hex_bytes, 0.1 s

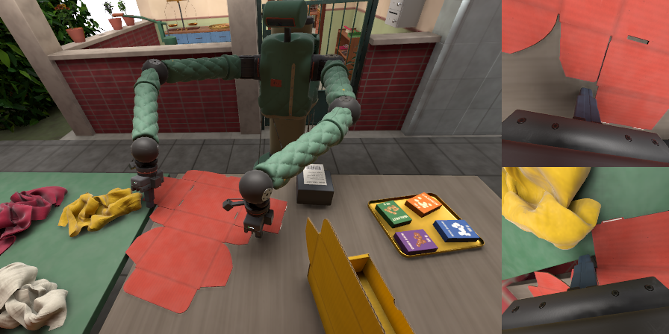R -412 619 566, -12 93 -35, 30 37 88, 0. L -12 623 425, 0 100 0, 32 0 95, 0. Base. Camera 635, -4 63 77, 100 6 0

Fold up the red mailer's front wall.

7EC82E7E48007E07B2FFF7FC88D8027EC7F57C8FFF800800800
